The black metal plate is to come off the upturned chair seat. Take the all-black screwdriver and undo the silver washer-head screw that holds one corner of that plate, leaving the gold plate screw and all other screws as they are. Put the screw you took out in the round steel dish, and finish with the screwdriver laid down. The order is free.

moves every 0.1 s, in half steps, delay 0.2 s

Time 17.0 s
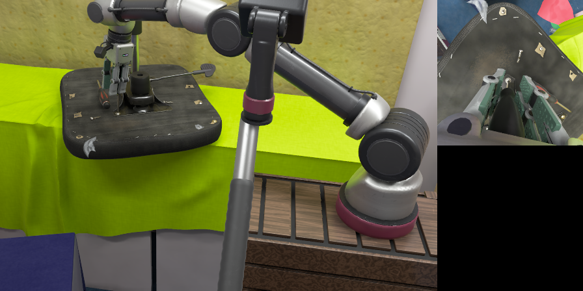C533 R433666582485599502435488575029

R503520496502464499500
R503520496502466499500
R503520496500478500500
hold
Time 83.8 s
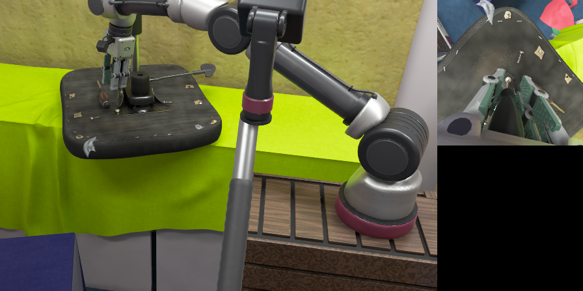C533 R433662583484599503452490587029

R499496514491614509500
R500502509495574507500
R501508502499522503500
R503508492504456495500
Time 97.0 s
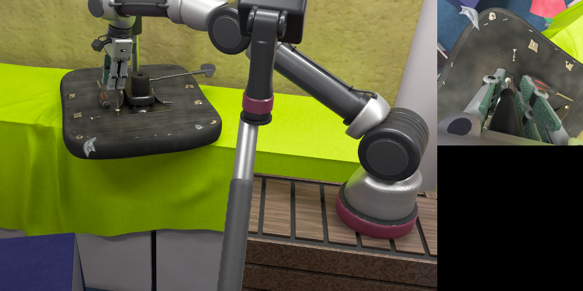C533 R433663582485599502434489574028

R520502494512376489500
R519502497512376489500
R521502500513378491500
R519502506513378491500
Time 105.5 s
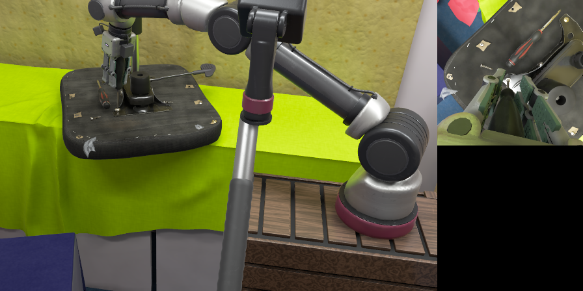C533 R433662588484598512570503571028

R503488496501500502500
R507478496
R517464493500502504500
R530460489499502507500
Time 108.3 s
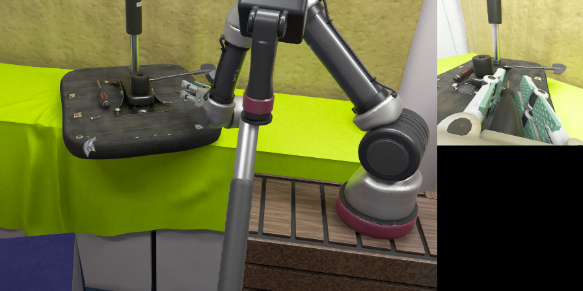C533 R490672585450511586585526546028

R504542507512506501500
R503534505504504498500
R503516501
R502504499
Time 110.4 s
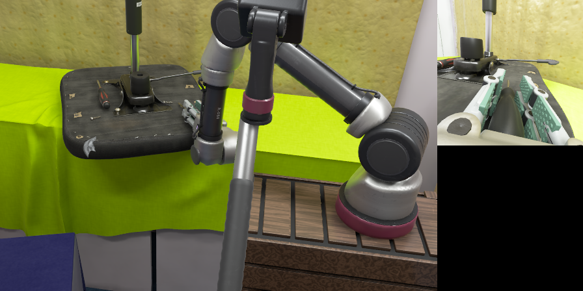C533 R491686587455503589587522543028

R501496497500500500518
hold
hold
hold
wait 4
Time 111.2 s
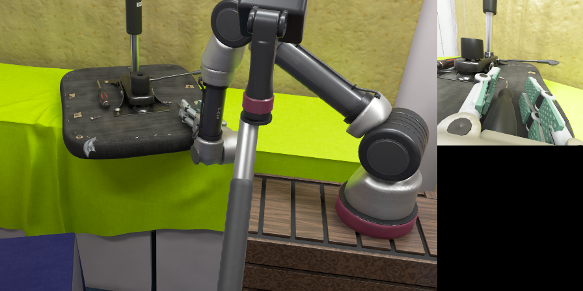C533 R490686587455503589587522543047

hold
hold
R503484496
R504468495
R502454495502500504500
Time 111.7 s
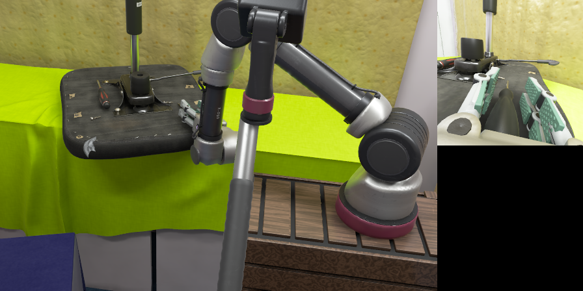C533 R491685587455503589587522543047

R497450495501498506500
R487446493493496513500
R480446492483494520500
R476456492467494531500
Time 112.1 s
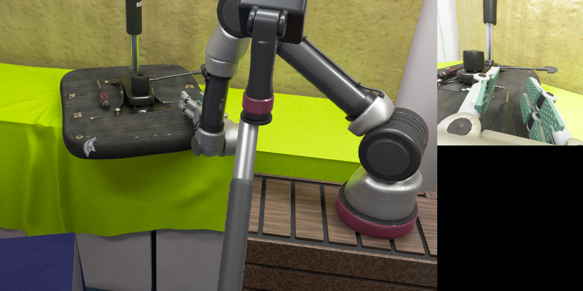C533 R490676586454502589586526544047

R475468491453492539487
R474476489443494542500
R472482490439496539500
R469484489438498537500
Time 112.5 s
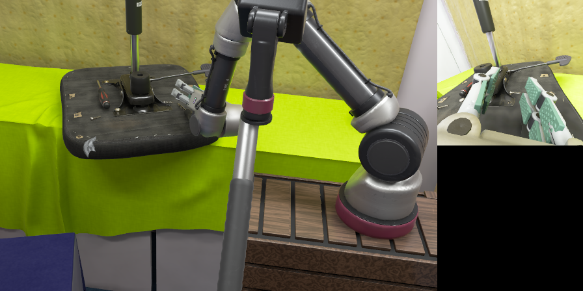C533 R484669584448516584573559535047

R468486490437500535500
R465490489436504534500
R463492490435506532500
R463494490435510527500
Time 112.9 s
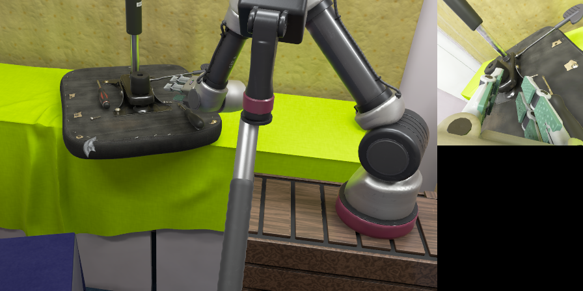C533 R477667583441536572554584501034

R463496490433514524500
R461498491434516521500
R460500492436518516500
R463500495446516508500
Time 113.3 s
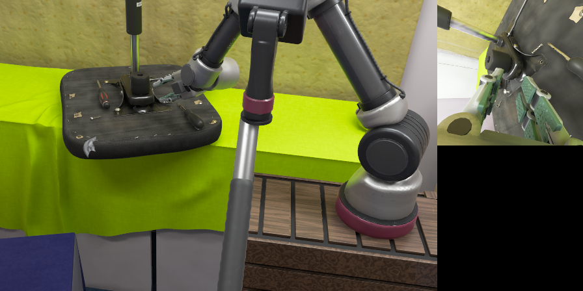C533 R469667581438556556535583457034

R469500496456514503500
R475500495465510498500
R475500495473506496500
R476498497477504494500
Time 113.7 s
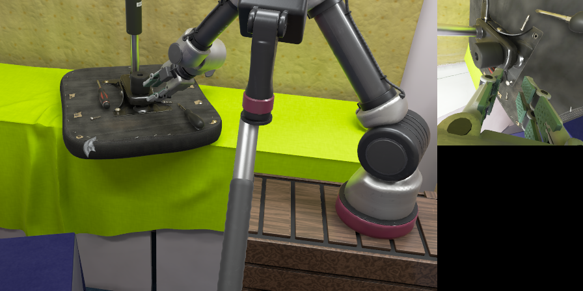C533 R462668580442570541527564428034

R474498498476506492500
R472500499471512493500
R468502499467518493500
R462502502460528489500
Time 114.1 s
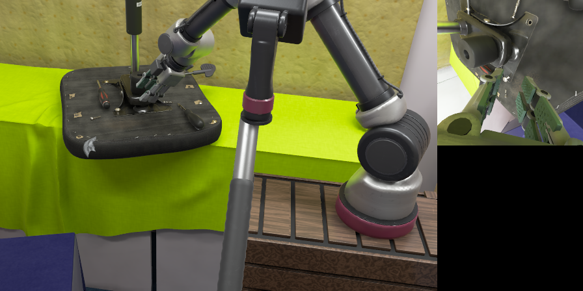C533 R456669580447580530525548416034

R459504504454540486500
R459508508454548481500
R459510508457552479500
R460514510465556476500
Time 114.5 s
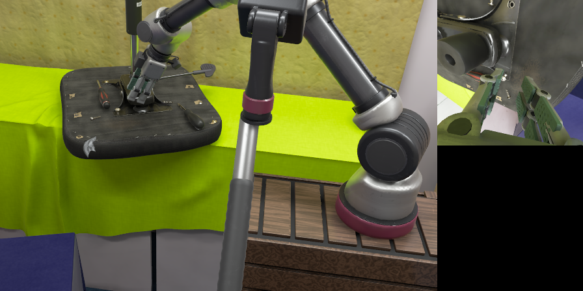C533 R448670582462591515504518402034

R463516511471560475500
R467522511477562474500
R471528509484560474500
R480532506491548480500
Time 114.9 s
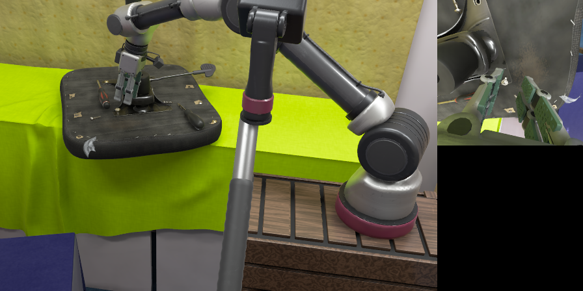C533 R440674584484599505464499407034

R492530502495530487500
R499516498499514494500
hold
hold
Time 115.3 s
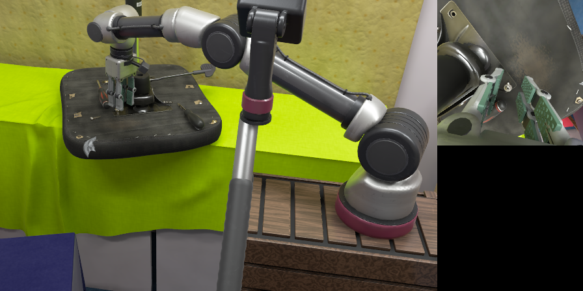C533 R437680585496600503442500418034

R502496499
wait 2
R502500499
R502504499
R502508499
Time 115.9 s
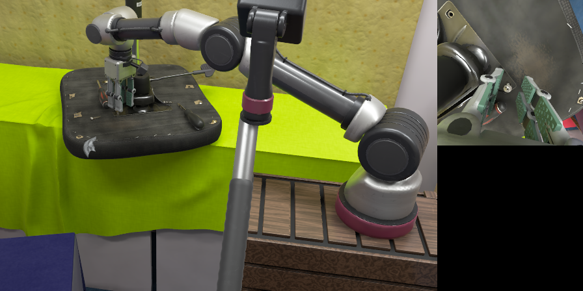C533 R437680585496600503442500418034

R502508499
R502508499
R502506499
R504506498
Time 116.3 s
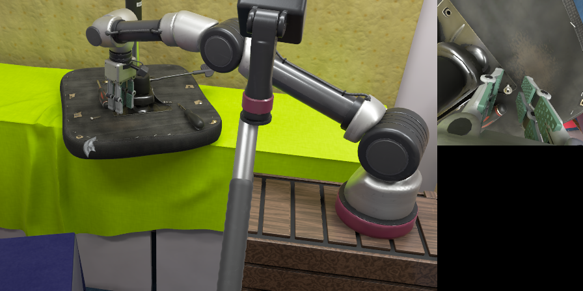C533 R437682585496600503442500418034

R504506498
R502506499
R502504499
hold
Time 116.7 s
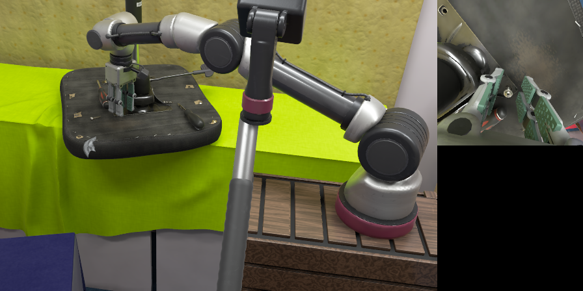C533 R437685586496600503442500418034

R503498496
hold
R501496497500500500466
hold
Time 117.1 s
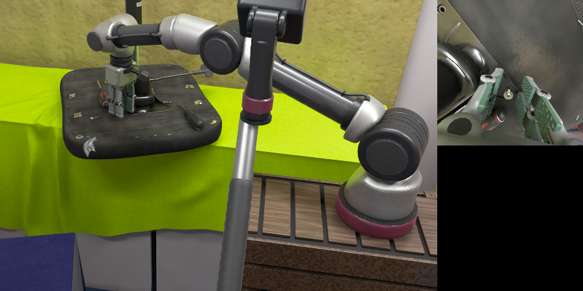C533 R437686585496600503442500418034

hold
hold
hold
hold
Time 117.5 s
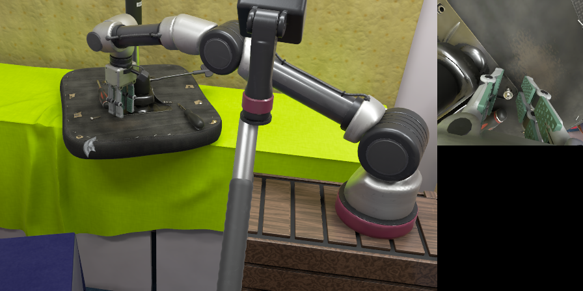C533 R437686586496600503442500418032

hold
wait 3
R502494499
R502492499
R504490498
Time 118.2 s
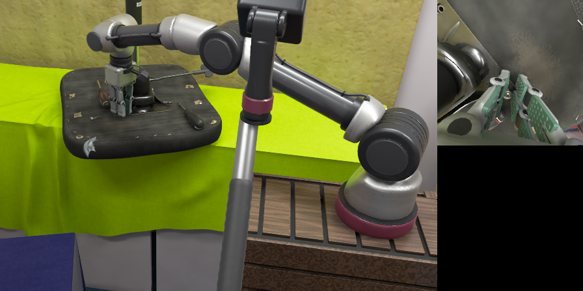C533 R437686585496600503442500418014

R504488498
R502484499
R501484497
R501486497
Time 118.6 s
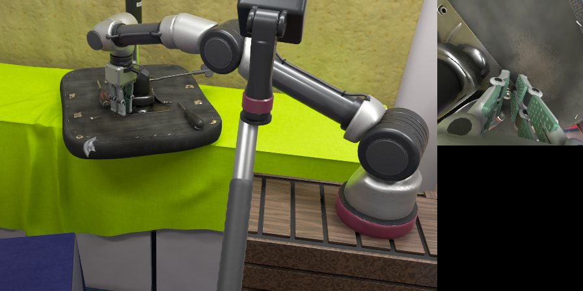C533 R437684586496600503442500418014

hold
hold
hold
hold
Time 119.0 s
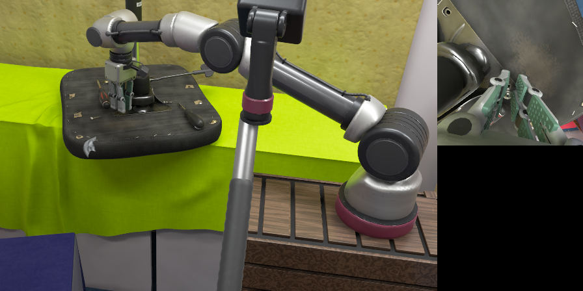C533 R437683586496600503442500418014

R512480493
R524460490
R540444486499502498500
R554444483498502496500
R577446482494504494500
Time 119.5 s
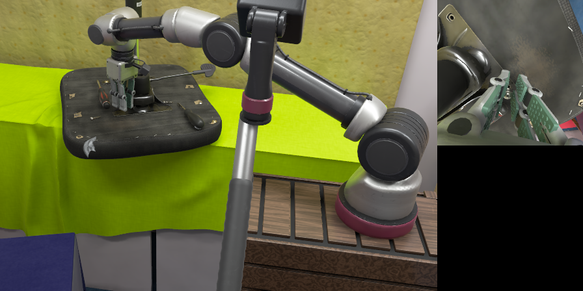C533 R440678584496600503442500418014

R594450484494506492500
R604456488495508491500
R607464489495508491500
R610472494496510493500
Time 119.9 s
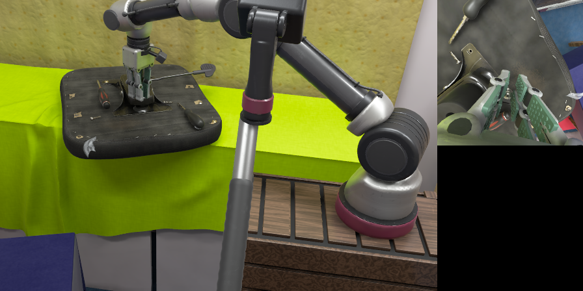C533 R456668582499600500439500420014

R611478496496512493500
R613480499496512493500
R612484502496512493500
R611486505497514495500
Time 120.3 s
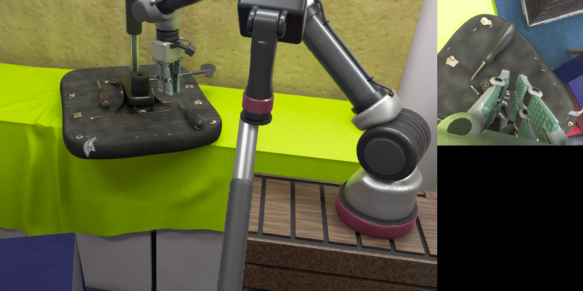C533 R479663581504600498434501425014

R612488506498516496500
R613490508498516496500
R612492511498516496500
R611494514499518498500
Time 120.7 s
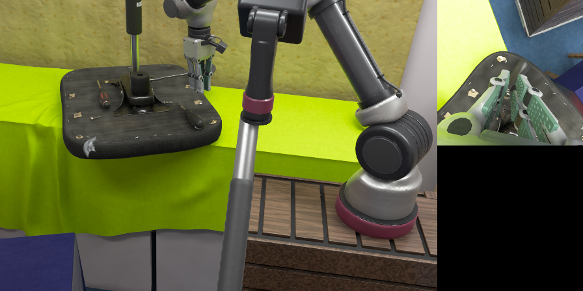C533 R502661582506600495426501432014

R609496515500520500500
R610496516500520500500
R610496516502520499500
R611498518502522499500
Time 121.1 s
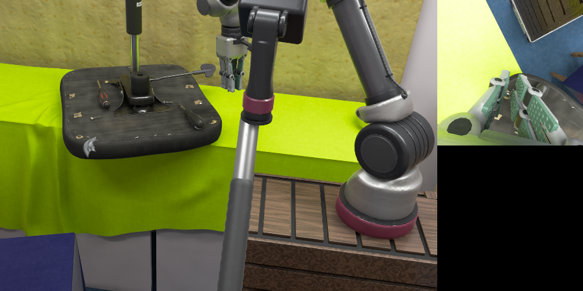C533 R524661585505600494418500443014

R610500519502524499500
R609500522502524499500
R609502522504524500500
R609504522504524500500
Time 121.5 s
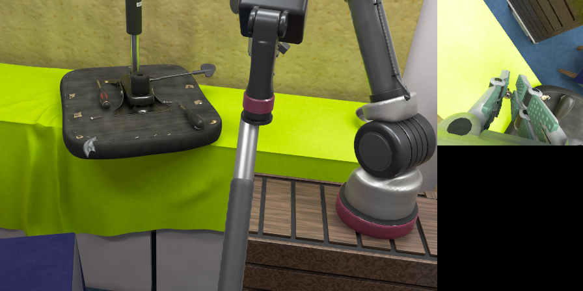C533 R547661589503600494410500457014

R607506523504524500500
R608508524504524500500
R608508524504526500500
R608510524504526500500
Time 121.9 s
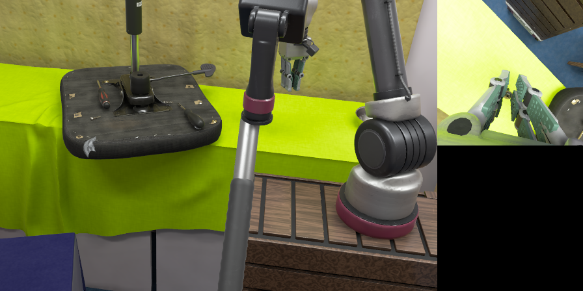C533 R570663594501600496404500473014

R608512524506526499500
R606514525506524499500
R606516525506524499500
R606520525506524499500
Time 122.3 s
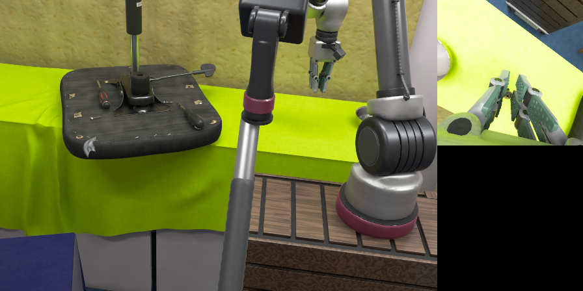C533 R592666600500600499400500491014

R606524525506524499500
R604528526506524499500
R602530525506522499500
R596536524505520497500
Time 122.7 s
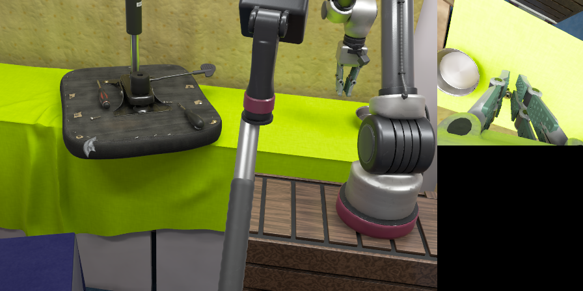C533 R614670605500600503400499508014

R591540522504520498500
R581544521504518498500
R570544517504514498500
R554542512502510499500
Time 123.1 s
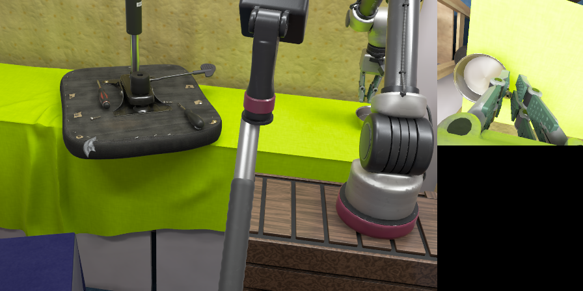C533 R634678610500600505403499522014

R540540508499508498500
R530536505499506498500
R520528503
R512514501500502500500
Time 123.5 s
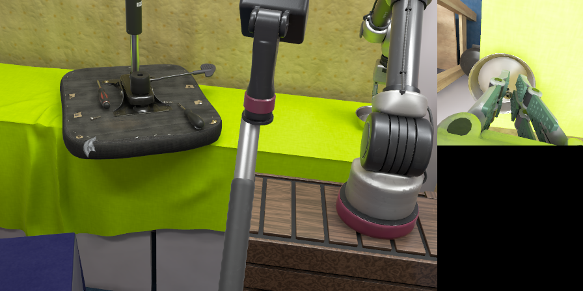C533 R645688612501600505404500529014

hold
hold
hold
hold
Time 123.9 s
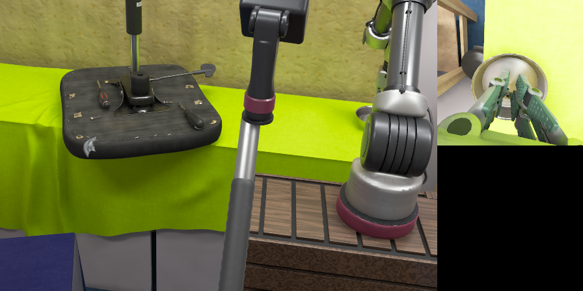C533 R647691613501600505405500531014

hold
R495498498
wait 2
R499496498
hold
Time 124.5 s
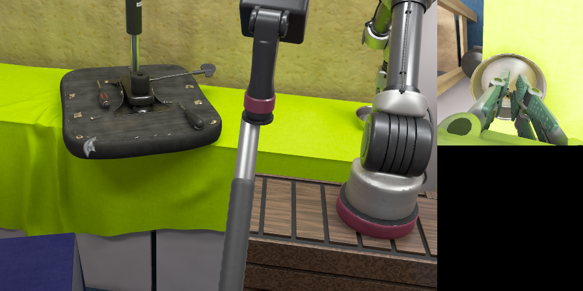C533 R646691613501600505405500530014

hold
R499498503
R501502506
R502504508
R501504506
R500506504
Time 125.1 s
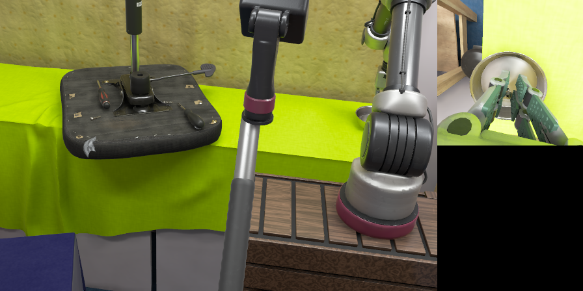C533 R647692614501600505405500530014

R500508504
R500508504
R499508503
R499508503502500499500
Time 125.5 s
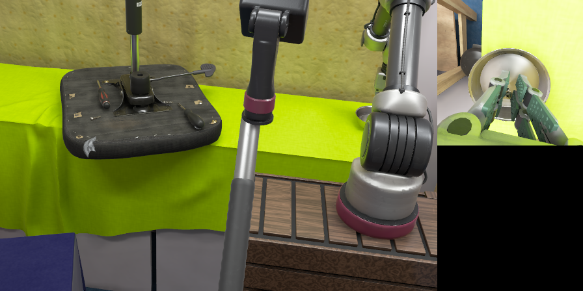C533 R647694615501600505405500530014

R498508501
R498508501
R500508500
R500508500
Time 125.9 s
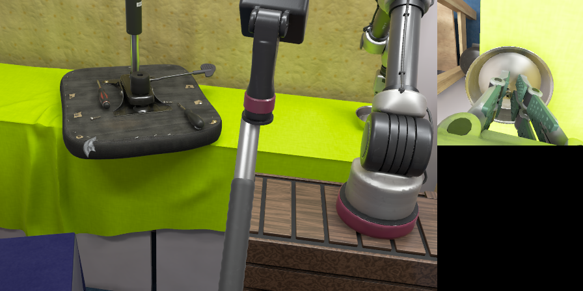C533 R647696616502600506405500530014

R500508500
R498508501
R500508500
R499508498
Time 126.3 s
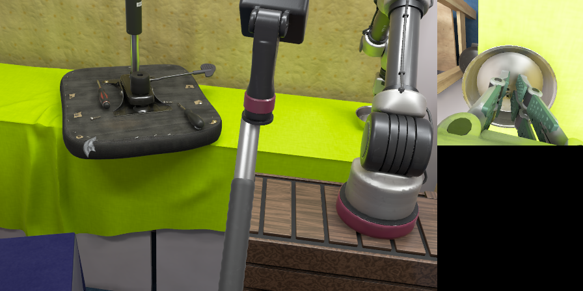C533 R647699616502600505405500530014

R499508498
R499496498
hold
hold
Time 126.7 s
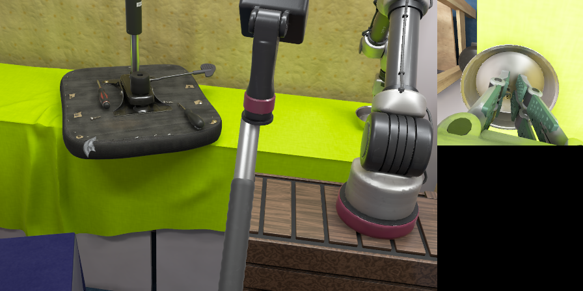C533 R647699616502600506405500530014

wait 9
R499496498500500500519
hold
hold
hold
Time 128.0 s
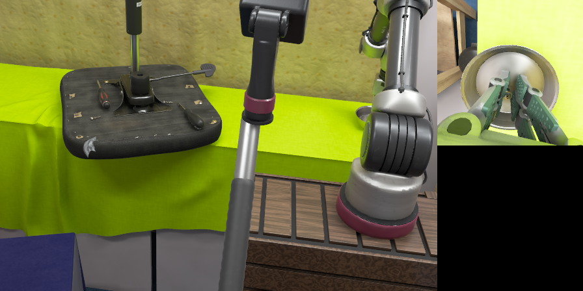C533 R647699617501600505405500530015

hold
hold
R497490499
R497476499
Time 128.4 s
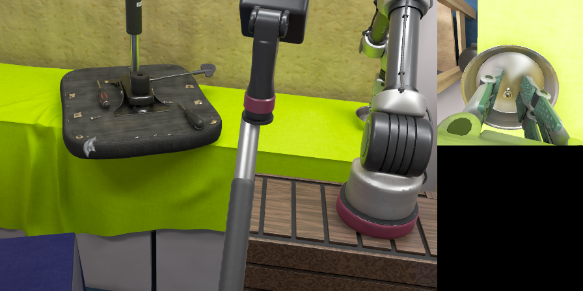C533 R647699617501600505405500531034

R498454496
R498430492
R494414485
R491406475
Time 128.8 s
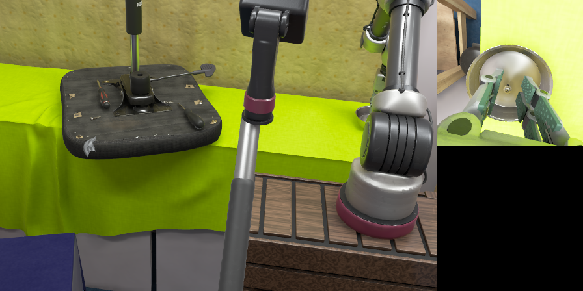C533 R647691616502600506405500530034

R488410464
R486422456
R486444460
R489464467
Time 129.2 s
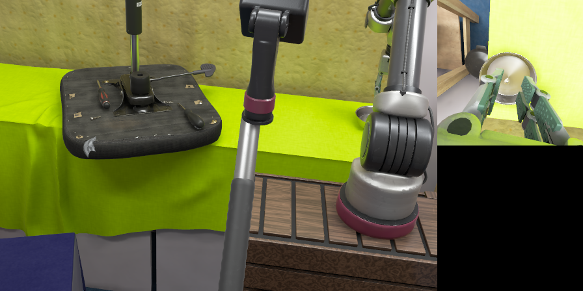C533 R645674609502600506405500530034

R493482479
R496490488
hold
hold
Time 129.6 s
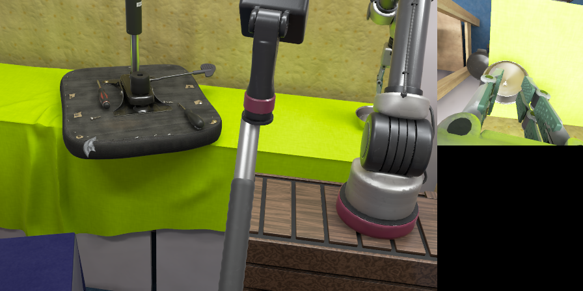C533 R643669605502600506405500530034

hold
hold
hold
hold
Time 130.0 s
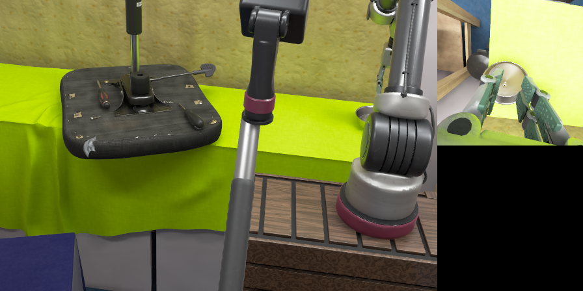C533 R643669605501600505405500530034

hold
hold
hold
hold
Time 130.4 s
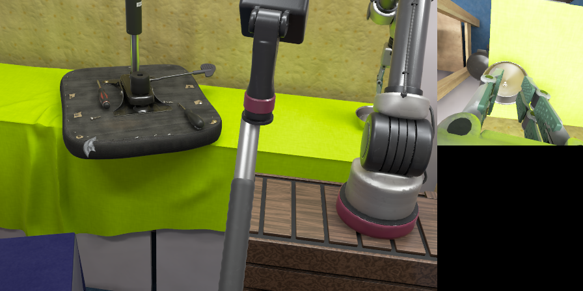C533 R643669605501600505405500530034

done
